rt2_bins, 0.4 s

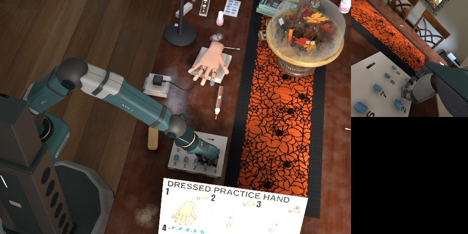R 145 -630 33, 1 -1 -100, 10 -100 1, 2, tips 15 35 125, 16 60 125, 7 44 72. Base. Camera -781 -809 1615, 55 18 -81, 34 -94 2

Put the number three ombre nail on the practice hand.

0 128 128 136 128 128 128 254 128 131 128 128 125 128 128 128 129 128 128 128
